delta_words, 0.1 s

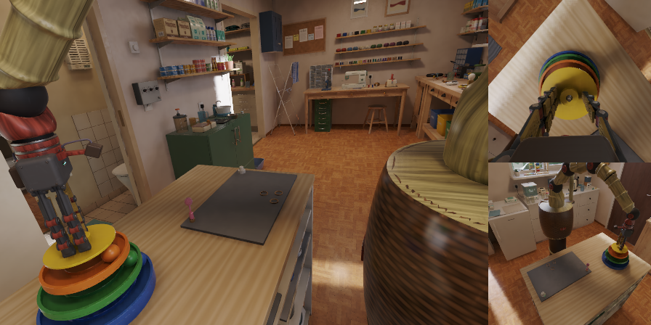R -367 283 392, 0 100 0, -43 0 90, 54. Base. Camera 458, -4 37 93, 100 10 0

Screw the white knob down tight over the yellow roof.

R up 16 away 1 B500500500
